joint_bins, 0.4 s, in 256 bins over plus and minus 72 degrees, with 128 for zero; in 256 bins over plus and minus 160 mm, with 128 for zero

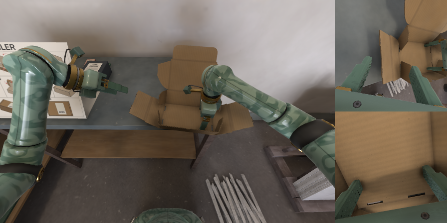R joints 68 31 -60 100 109 -130 23, 510 -152 15, 0 0 -100, 99 -15 0, 100. L joints 43 30 -8 120 106 -117 64, 524 176 158, 39 -61 -69, -39 -79 47, 63. Torso joints 239. Base. Head 0 52. Camera 184 0 466, 62 0 -78, 0 -100 0

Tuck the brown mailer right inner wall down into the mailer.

128 128 128 128 127 128 127 231 148 127 110 116 142 114 120 145 128 128 128 128 128 128
